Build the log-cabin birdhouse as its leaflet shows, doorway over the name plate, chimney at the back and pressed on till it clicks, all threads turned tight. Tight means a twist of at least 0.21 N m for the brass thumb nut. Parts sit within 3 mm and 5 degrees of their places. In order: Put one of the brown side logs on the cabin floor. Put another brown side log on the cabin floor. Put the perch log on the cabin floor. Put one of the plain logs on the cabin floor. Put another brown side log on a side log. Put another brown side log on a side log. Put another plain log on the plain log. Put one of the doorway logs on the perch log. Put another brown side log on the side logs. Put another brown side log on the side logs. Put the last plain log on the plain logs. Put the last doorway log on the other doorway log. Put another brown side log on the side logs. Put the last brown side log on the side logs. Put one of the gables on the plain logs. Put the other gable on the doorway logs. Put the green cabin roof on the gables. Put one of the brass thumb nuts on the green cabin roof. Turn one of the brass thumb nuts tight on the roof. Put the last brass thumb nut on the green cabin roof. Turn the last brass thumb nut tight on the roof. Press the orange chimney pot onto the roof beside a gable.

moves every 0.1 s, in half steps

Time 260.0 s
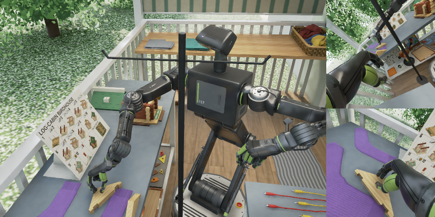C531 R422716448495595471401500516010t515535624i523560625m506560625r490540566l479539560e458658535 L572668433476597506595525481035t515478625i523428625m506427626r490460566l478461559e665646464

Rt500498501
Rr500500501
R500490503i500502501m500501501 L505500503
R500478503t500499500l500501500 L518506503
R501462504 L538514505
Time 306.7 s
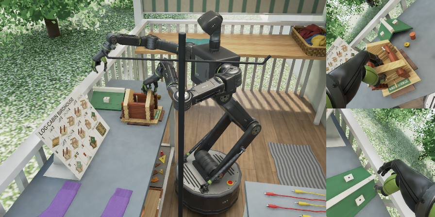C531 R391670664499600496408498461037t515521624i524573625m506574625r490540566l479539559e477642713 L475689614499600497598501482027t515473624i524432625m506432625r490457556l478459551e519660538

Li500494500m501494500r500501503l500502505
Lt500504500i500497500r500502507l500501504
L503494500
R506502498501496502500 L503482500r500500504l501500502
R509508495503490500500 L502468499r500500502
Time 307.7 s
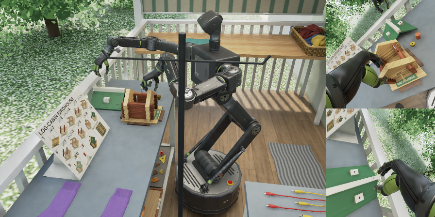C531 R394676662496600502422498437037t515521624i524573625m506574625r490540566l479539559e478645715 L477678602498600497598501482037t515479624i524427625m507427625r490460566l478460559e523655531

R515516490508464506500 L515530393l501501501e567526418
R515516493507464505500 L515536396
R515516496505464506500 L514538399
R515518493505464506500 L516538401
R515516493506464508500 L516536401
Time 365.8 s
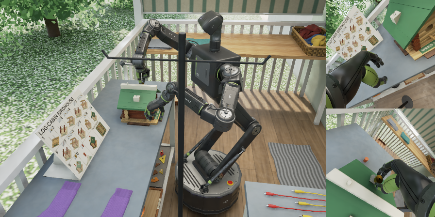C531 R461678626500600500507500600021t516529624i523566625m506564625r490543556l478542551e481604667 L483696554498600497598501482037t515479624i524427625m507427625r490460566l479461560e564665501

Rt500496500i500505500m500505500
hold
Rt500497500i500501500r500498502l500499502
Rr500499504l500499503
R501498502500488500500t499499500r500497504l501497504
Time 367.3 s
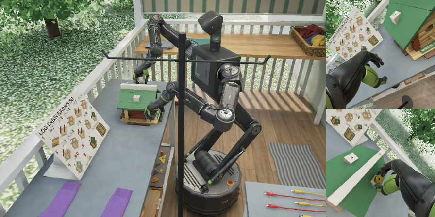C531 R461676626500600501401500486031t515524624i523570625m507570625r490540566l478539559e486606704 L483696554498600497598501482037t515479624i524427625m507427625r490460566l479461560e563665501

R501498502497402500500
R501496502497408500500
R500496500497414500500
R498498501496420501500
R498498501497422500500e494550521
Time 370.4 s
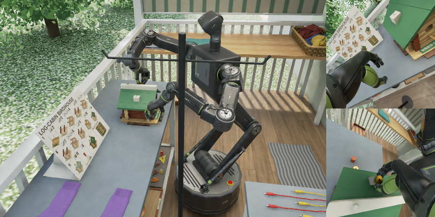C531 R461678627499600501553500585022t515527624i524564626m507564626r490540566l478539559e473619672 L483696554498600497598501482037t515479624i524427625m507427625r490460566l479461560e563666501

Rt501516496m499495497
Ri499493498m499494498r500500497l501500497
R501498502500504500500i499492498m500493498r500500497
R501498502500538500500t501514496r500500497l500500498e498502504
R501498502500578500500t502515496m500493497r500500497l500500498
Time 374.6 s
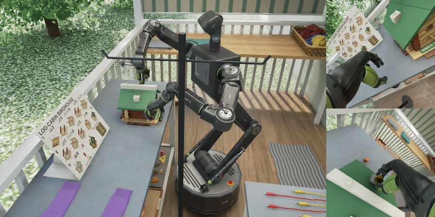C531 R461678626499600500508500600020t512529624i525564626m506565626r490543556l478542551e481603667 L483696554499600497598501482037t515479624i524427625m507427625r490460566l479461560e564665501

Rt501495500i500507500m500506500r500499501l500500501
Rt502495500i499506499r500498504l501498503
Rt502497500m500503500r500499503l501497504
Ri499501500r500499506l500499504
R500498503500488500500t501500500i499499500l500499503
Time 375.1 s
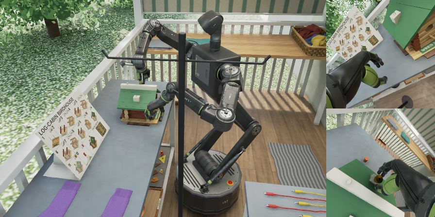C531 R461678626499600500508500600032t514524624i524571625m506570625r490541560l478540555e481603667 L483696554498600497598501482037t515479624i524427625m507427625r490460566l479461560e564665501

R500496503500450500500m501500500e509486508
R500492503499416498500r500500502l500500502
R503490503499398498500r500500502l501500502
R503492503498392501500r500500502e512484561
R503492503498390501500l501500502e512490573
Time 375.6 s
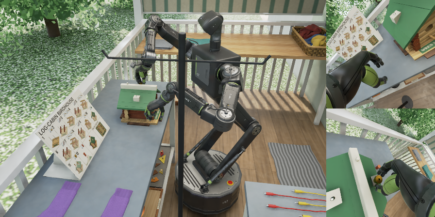C531 R461677626500600501437499578031t514524624i524570625m507570625r490541565l479539558e484599676 L483696554498600497598501482037t515479624i524427625m507427625r490460566l479461560e564665501

R501492502497390500500r500499501e509502592
R501496502497390500500l500500501e507518604
R503498503497390500500
R504498502497390500500e511548616
R503498500497392500500
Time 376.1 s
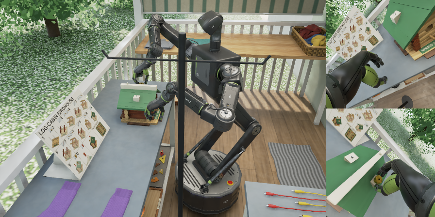C531 R461676626500600501401500484031t514524624i524570625m507570625r490540566l479539560e486605705 L483696554498600497598501482037t515479624i524427625m507427625r490460566l479461560e564665501

R501498502498402501500e507578596
R500498503496410501500
R498498501497414500500
R500496500497420500500
R500496500497422500500e493548516
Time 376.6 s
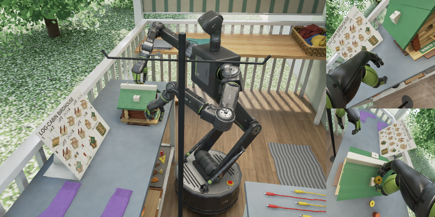C531 R461676627500600501449501414031t514524624i524570625m507570625r490540566l479539560e488622722 L483696554499600497598501482037t515479624i524427625m507427625r490460566l479461560e563665501

R498498501498422501500
R500500503498416501500e477546491
R501498502498410501500
R501500502500402500500
R500500500500394500500
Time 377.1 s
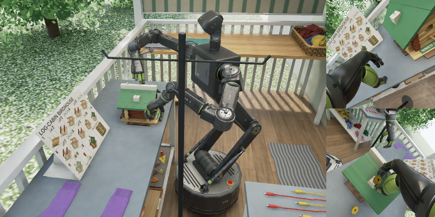C531 R461676627499600501529501404031t514524624i524570625m507570625r490540566l479539560e481632718 L483696554499600497598501482037t515479624i524427625m507427625r490460566l479461560e563665501

R502504499498390501500e453512419
R502506499498390501500
R503506500500394500500e462506409
R503506500500404500500
R503504500501440502500
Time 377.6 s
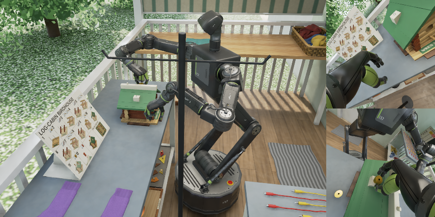C531 R461678627500600499596500472031t514524624i524570625m507570625r490540566l479539560e471635695 L483696554498600497598501482037t515479624i524427625m507427625r490460566l479461560e563665501

hold
hold
hold
R501498502500500500500
hold
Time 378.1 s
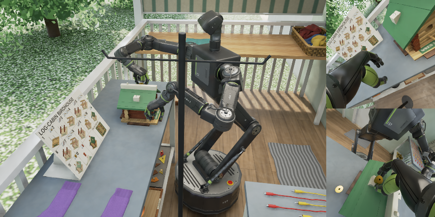C531 R461678627500600500598500481031t514524624i524570625m507570625r490540566l479539560e470635693 L483696554499600497598501482037t515479624i524427625m507427625r490460566l479461560e564665501

Rt501510500i500490500m500490500
Rt501504499i500499500m500498499
Rt500503500i500497500m500496500
Rt500503499i500498499m500498499
Rt501511498i499493499m499493499r500501498l500500498
Rt502518495i499491498m499491497r500500497
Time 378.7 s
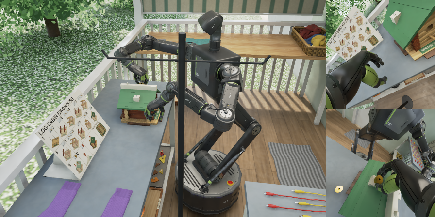C531 R461678627500600500598500481021t515528624i524565625m507564625r490540565l479539559e470635693 L483696554499600497598501482037t515479624i524427625m507427625r490460566l479461560e564665501

Rt502520494i499491498m499491497r500500497l501500497
Ri499491497m500491496r500500497
R503498500500520500500t502520494r500500497l501501497e506494516
R503498500500558500500i498490497r500500497
R501496502500586500500t503520494i498491498r500500497l500500498
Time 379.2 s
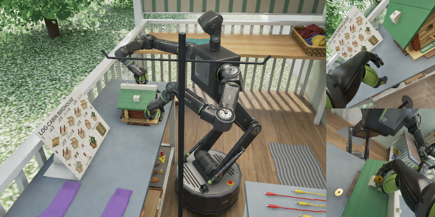C531 R461678627500600501592501462018t512529624i524563625m507563625r490540561l479540555e472635698 L483696554499600497598501482037t515479624i524427625m507427625r490460566l479461560e564665501

R501496502500598500500t506520494r500501497l500500498e533496582
R503498500499600498500
R502498499499598498500t510519494m499489496r500501498l500501498
R502496499499576498500t512520494e532490551
R502496499499536498500
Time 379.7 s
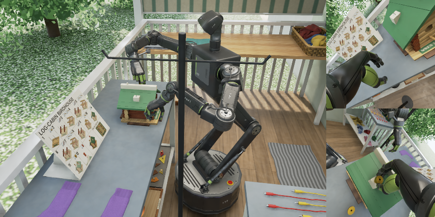C531 R461678627500600500532500405018t511530624i524562625m506565625r490541557l479541552e481633717 L483696554498600497598501482037t515479624i524427625m507427625r490460566l479461560e564665501

Rr499501499l500501499
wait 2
Rt505510498i499497499m500494498
Rt499500500i500499500m500500501r501500500l500499500
Rt500498500i500502500m500502500
Rt500496500i500504500m500504500
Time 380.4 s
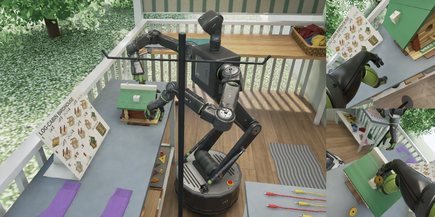C531 R461678627501600499528499404022t510527624i525564625m506566626r491542556l478541551e481633718 L483696554499600497598501482037t515479624i524427625m507427625r490460566l479461560e563665501

Rt502495500i499507500m500506499r500499502l501500501
Rt503496500i499507500m500504500r500497503l501499504
Rt503499500i499504500r499499506l500499503
Ri500501500m500502500l500499505
R503498500501482502500t502501500m500502500r500500503
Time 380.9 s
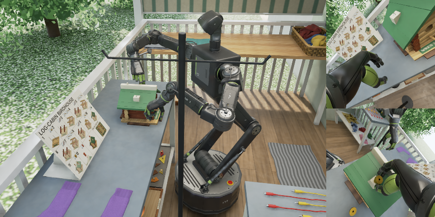C531 R461678627500600499530499404031t514524624i524570625m506569625r490540562l478539556e481633718 L483696554499600497598501482037t515479624i524427625m507427625r490460566l479461560e563665501

R504500502501448504500r500500502l501500504
R503500500500422503500r500500502
R500498500498410501500m500499500r500500502e462502427
R502498499498408501500r500500502
R502498499501412502500
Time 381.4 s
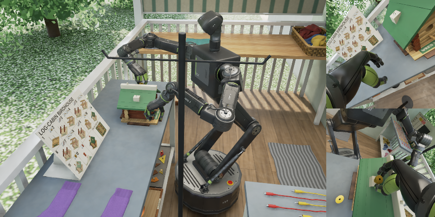C531 R461678627499600499587500451031t515524624i524570625m506570625r490540565l479540559e474635704 L483696554499600497598501482037t515479624i524427625m507427625r490460566l479461560e563666501

R502498499501434502500
R503498500500468500500
hold
hold
R501498502501500502500
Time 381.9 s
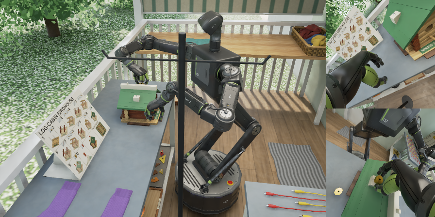C531 R461678627499600499596500472031t515524624i524570625m506570625r490540566l479540559e471635696 L483696554498600497598501482037t515479624i524427625m507427625r490460566l479461560e564665501

Rt500510500i500495500m500495500e499490493
R502498499
Rt500504500i500494500m500495500
Rt500498500i500494500m500499500
Rt501516495i499492498m500492497r500500499l500500499
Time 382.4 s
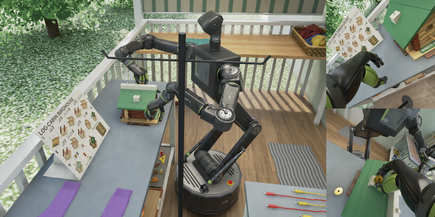C531 R461678627499600500596501472022t515528625i524564626m506566626r490540566l479540559e471634696 L483696554499600497598501482037t515479624i524427625m507427625r490460566l479461560e563666501

Rt503533487i497486495m499485494r500500497l500500497
Rt504536484i497485494m499484493
Rt503531487i498487495m499486494r500500497
Rt503531487i498485495m500485494r500500497l501501498
Rt503531487l501501498
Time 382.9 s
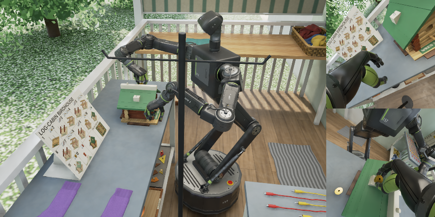C531 R460678627499600499596501472018t515531624i524564625m506564625r490540561l479540555e471634696 L483696554499600497598501482037t515479624i524427625m507427625r490460566l479461560e563666501

R504498502500514500500t503532486i497485494m500485493r500500497l501501498
R504498502500542500500l500500498
R503498500500562500500m499484493r500501497l500500498
R503496500500572500500t507535484i497484494m499483492l500500498e523496559
R502496496498574501500t511537482i497483494m499481491l500501498
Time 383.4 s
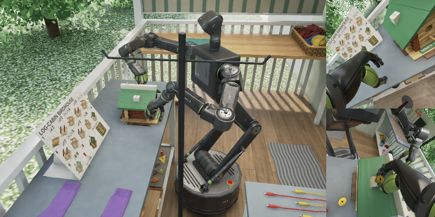C531 R461678628499600500572501430016t507532623i525562624m506565625r490541558l479541552e475634706 L483695554498600497598501482037t515479624i524427625m507427625r490460566l479461560e563665501

R500496494497570500500t514536483i496484494r499501499
R499496496497554500500
R500494497500526500500t516534484i496486494m499482492r500501499
R500496497500508500500t517533486m499484493r500501499
Rt518532486i497486495
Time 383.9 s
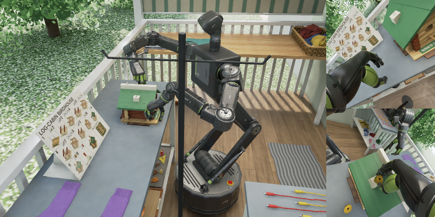C531 R460678627499600499547500412015t509532623i525562625m505563625r490542556l478542551e479634715 L483696554499600497598501482037t515479624i524427625m507427625r490460566l479461560e563665501

Rt517531487m501486494r500501499
Rt508516495i498492498m501494497
R507496499t498500500i500499500m500501501r500499500
Rt497498499i500501499m499504500r500499500
Rt498497499i500503499m499505500
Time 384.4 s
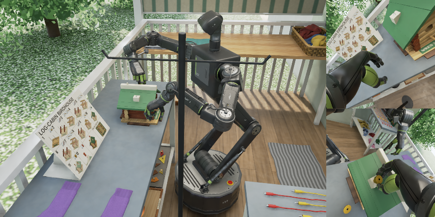C531 R460678627499600499546500411020t507529624i525564625m505565625r490541556l478542551e479634715 L483696554499600497598501482037t515479624i524427625m507427625r490460566l479461560e564665501

Rt502493500i500507500m500508500r500499502l500499501
Rt506493501i499505501m501505501r500499504l501497503
Rt507495501m501502501r500499507l500498505
Rt504499500l500499503
R501498502501480502500t502501500i499500500m501499500r500500504l500500502e491496484
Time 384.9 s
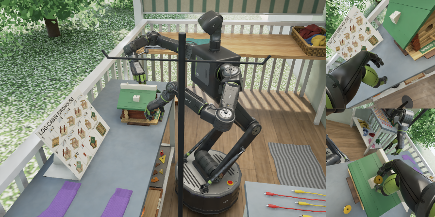C531 R461678627499600499548500412032t514523624i524570625m506570626r490540563l478539556e479634715 L483696554499600497598501482037t515479624i524427625m507427625r490460566l479461560e564665501

R501498502501448502500l501500502
R501498502501424502500r500500502
R502500499503412500500r500500502l500500502e467500423
R502498499501408502500l500500502
R503498500501410502500e475496417
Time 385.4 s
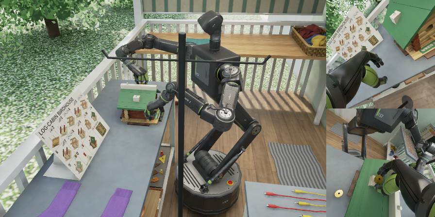C531 R460678627498600499595501470031t514524624i524570625m506570626r490540566l479539559e472635698 L483696554499600497598501482037t515479624i524427625m507427625r490460566l479461560e563665501

R504498502502432499500
R504498502500468500500l500500501
hold
R501498502
hold
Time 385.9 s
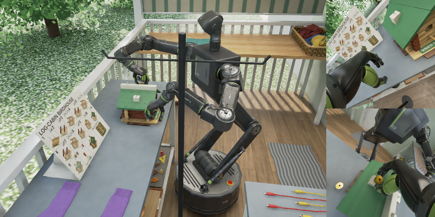C531 R461678627499600499600501492031t514524624i524570625m506570626r490540566l479539560e470634691 L483696554498600497598501482037t515479624i524427625m507427625r490460566l479461560e564665501

Rt501510500i500495500m500494500
hold
Rt500504500i500495500m500494500
Rt500498500i500495500
Rt501516495i499492497m500492496r500500499l500500499
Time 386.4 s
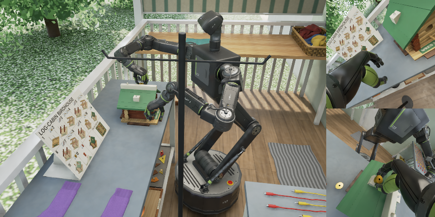C531 R461678627499600500600501491022t515527625i524564626m506564626r490540566l479539560e470634691 L483696554499600497598501482037t515479624i524427625m507427625r490460566l479461560e564665501

Rt504533487i498486495m499485493r500500497l501500497
Rt506544477i497480491m499480489
Rt506542478m499481490r500500497l501501497
Rt507542479i496479492m498480490r500500497l501500497
Rl500500498
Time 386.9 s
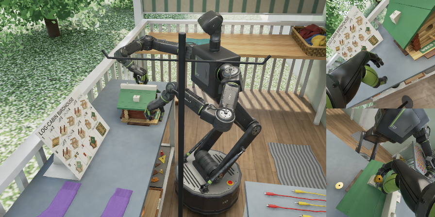C531 R460678627499600500600501491017t513531624i524564625m505562625r491540561l479539555e470634691 L483696554499600497598501482037t515479624i524427625m507427625r490460566l479461560e564665501

R503496503500514500500t507540480i496480492r500500497l500500498
R503498500500542500500t507537482i497481493m501483492r500500497l500500498
R503498500500564500500t508535484i498483493m501484492l500501498e514496551
R503496500500572500500t509533486i497485495m500484493r499501498l500501498
R503496500500572500500t512531487i497486495
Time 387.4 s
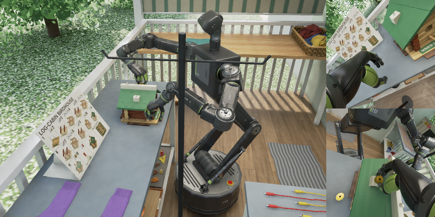C531 R460678627499600500584501446015t506532623i525562625m505563625r490540558l479540552e473634701 L483696554498600497598501482037t515479624i524427625m507427625r490460566l479461560e564665501

R502496499500572500500t516529488i497488496m500483493l500501499
R502496499500554500500t517527489m501487494r500501499l500501499
R502496499498526501500t519526490e510494518
R502496499498508501500t517525491i496489496r500501499l500501499
Rm500486494r500502499
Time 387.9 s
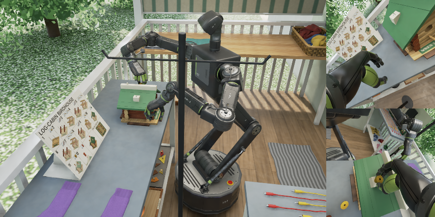C531 R461678627499600500564501423016t510531623i525562625m506564625r490542556l478542551e477634710 L483696554499600497598501482037t515479624i524427625m507427625r490460566l479461560e563665501

hold
Rt507513496i498494498m500493497r500501500
Rt499500500i500499500m499500500r500499501
Rt498498500i501500500m499503501
Rt499497500i501503500m500505501
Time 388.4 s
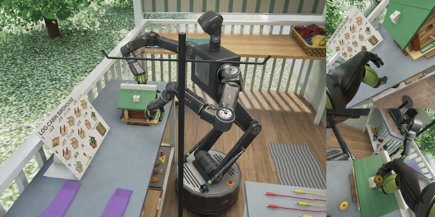C531 R460678627499600500563501423021t510528624i526565625m505565626r490542557l478542551e477634710 L483696554499600497598501482037t515479624i524427625m507427625r490460566l479461560e563665501

R503498500t501494500i500506500m500508500r500499502l500499501
Rt503494500i499507500m501504499r500497503l501497503
Rt504497500i498503500r500499506l500499504
Rr500500504l500499503
R501498502500482500500r500500503l500501504
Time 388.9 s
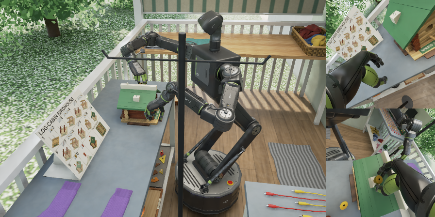C531 R460678627499600500567501426031t514523624i524570625m506570625r490540562l478540555e476634709 L483696554499600497598501482037t515479624i524427625m507427625r490460566l479461560e563665501

R503498503500448500500r500500502l501499504
R503500503500422500500r500500502l501499504e472500432
R503500500500412500500r500500502
R502498499501410502500r500500502
R503498497501410502500e480496417
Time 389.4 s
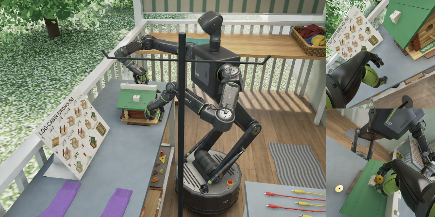C531 R460678627499600500599501489031t514523624i524570625m506570625r490540565l479539559e470635694 L483696554499600497598501482037t515479624i524427625m507427625r490460566l479461560e563666501

R503498500500432500500
R503496500500468500500
hold
hold
hold
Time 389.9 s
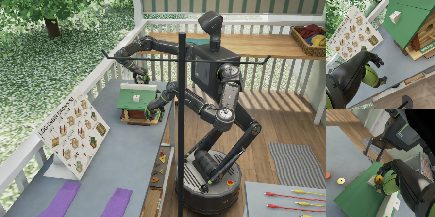C531 R460678627499600500599501511031t514523624i524570625m506570625r490540566l479539559e469634686 L483696554499600497598501482037t515479624i524427625m507427625r490460566l479461560e564665501

R501498502
Rt501505500i500494500m500494500
Rt501503500i500498500m500499500
Rt502517496i499492498m499492497r500501498l500500499
Rt500503500i500495500m500495500r500500501l500500501
Rt500497501i500501500m500497501
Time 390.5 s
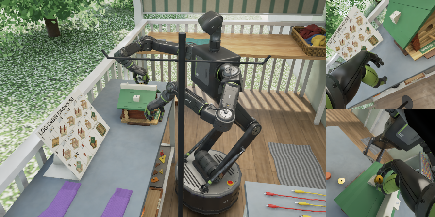C531 R460678627499600500599501511021t515529624i524565626m506565625r490540565l479539560e469634686 L483696554499600497598501482037t515479624i524427625m507427625r490460566l479461560e564665501

Rt501511497i499494498m500496498r499500500l500500499
Rt503529488i498487495m499489494r500500497l501500497
Rt504533486i498485495m499488494
Rt503527489i498487496m500489495r500500497l501501497
Rt504528489i497485496m500487495r500500497
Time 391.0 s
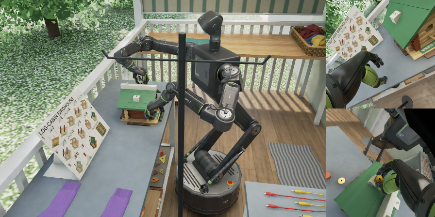C531 R460678627499600500599501511018t515531623i524564625m505564624r490540562l479540556e469634686 L483696554499600497598501482037t515479624i524427625m507427625r490460566l479461560e564665501

R504498502501504502500t504529488i497485495r500500497l500500498
R504498502501528502500r500500497l500500498
R503498500500554500500t505534485i497483494m500485493r500500497l500500498
R503498500499570498500t507538482i497481493m500483492l500501498e512500555
R503498500500574500500t509539480i496480492m500482491r500501498l500501498
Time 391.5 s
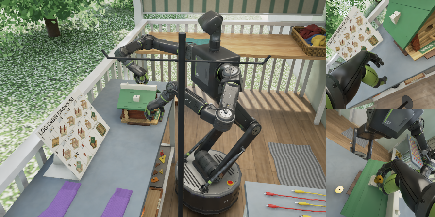C531 R460678627499600501595501470016t508532623i525562625m506564624r490540558l479540553e471634694 L483696554499600497598501482037t515479624i524427625m507427625r490460566l479461560e564665501

R503496500500572500500t512538480l500501498
R502496499498564501500t516538481i496483493r499501498
R500496497498540501500e513494531
Rt522537482i497485494m497480491r499501499l500501499
R499496498498504501500t523536482i497486494m497481491r500502499
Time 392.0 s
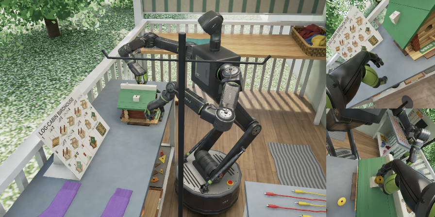C531 R461678627499600501578501437015t504533622i524561624m506565624r490541556l478542551e474634705 L483696554499600497598501482037t515479624i524427625m507427625r490460566l479461560e563666501

Rt523534484i497487495
R502496499t522533484i497485494m500484492
Rt522532485m500485493
Rm500487494
Rt511517495i497491497m500493497
Rt499500500i499500500m499500500
Rt499498500i500502500m500502500
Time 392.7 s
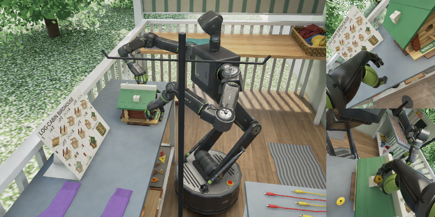C531 R460678627499600500578501437016t507532623i525564625m505562624r490543556l478542551e474634705 L483696554499600497598501482037t515479624i524427625m507427625r490460566l479461560e564665501

Rt500496500i500504500m500505500
Rt504492500i500507500m501508500r500499502l500499501
Rt508491501i499507500m501509501r500497503l501497503
Rt508494501i499503500m501504501r500498506l500499504
Rt505498501r500499504l500499503
